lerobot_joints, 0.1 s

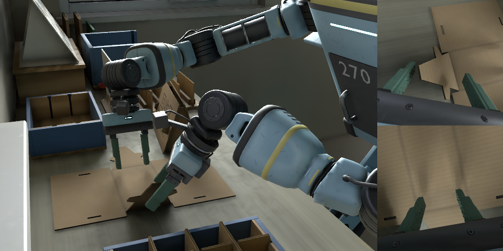R joints 89 38 -64 77 82 -80 126, 592 -223 788, 2 33 -94, 100 -7 -1, 56. L joints 81 12 -61 92 -151 79 35, 598 -19 826, 53 -25 -81, -47 -88 -4, 86. Torso joints 384. Camera 816 655 1268, -36 -85 -40, -92 39 0
{"right_j1.pos": 89.0, "right_j2.pos": 38.3, "right_j3.pos": -63.6, "right_j4.pos": 77.2, "right_j5.pos": 81.9, "right_j6.pos": -80.1, "right_j7.pos": 126.4, "right_grip.pos": 51, "left_j1.pos": 80.6, "left_j2.pos": 11.5, "left_j3.pos": -61.1, "left_j4.pos": 92.0, "left_j5.pos": -150.8, "left_j6.pos": 78.8, "left_j7.pos": 34.8, "left_grip.pos": 78, "t1.pos": 384.2}

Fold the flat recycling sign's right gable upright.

{"right_j1.pos": 91.3, "right_j2.pos": 40.3, "right_j3.pos": -65.2, "right_j4.pos": 77.7, "right_j5.pos": 80.6, "right_j6.pos": -83.4, "right_j7.pos": 125.8, "right_grip.pos": 51, "left_j1.pos": 80.6, "left_j2.pos": 9.3, "left_j3.pos": -65.5, "left_j4.pos": 90.0, "left_j5.pos": -157.5, "left_j6.pos": 79.7, "left_j7.pos": 47.9, "left_grip.pos": 72, "t1.pos": 384.0}
